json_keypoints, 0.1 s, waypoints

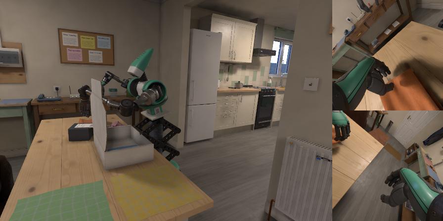R 433 -276 962, -1 0 -100, 100 0 -1, 34, tips 15 22 125, 21 71 125, 4 71 125, -12 71 122, -27 73 110. L 566 42 859, 0 8 -100, 7 99 8, 26, tips 15 -26 125, 21 -67 125, 4 -68 126, -12 -68 122, -28 -70 110. Base. Camera 688 1524 1205, -46 -86 -21, -88 47 3
{"right": {"points": [433.9, -275.4, 1081.8, 405.8, -275.6, 962.1, 459.4, -275.7, 961.6], "thumb": [15.0, 22.5, 124.8], "index": [21.1, 71.2, 125.3], "middle": [4.4, 70.9, 125.3], "ring": [-12.2, 71.5, 121.9], "little": [-27.2, 73.3, 109.5]}, "left": {"points": [566.7, 31.9, 978.3, 568.1, 65.0, 860.7, 564.9, 19.3, 856.8], "thumb": [14.8, -26.3, 124.5], "index": [21.0, -66.9, 125.4], "middle": [4.0, -67.6, 125.6], "ring": [-12.1, -68.0, 121.7], "little": [-27.6, -70.2, 109.5]}, "base": [0.0, 0.0, 0.000]}

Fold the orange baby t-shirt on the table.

{"right": {"points": [433.6, -275.5, 1082.0, 405.1, -275.7, 962.3, 459.5, -275.8, 961.7], "thumb": [15.2, 21.9, 124.1], "index": [21.2, 71.8, 125.4], "little": [-27.2, 73.5, 109.5]}, "left": {"points": [566.6, 31.9, 970.4, 567.8, 64.8, 852.8, 564.7, 19.3, 848.9], "thumb": [14.8, -26.3, 124.0], "index": [20.9, -67.1, 125.4], "middle": [4.0, -67.3, 125.2], "ring": [-12.1, -68.4, 121.7], "little": [-27.6, -70.4, 109.5]}, "base": [0.1, -0.6, 0.000]}
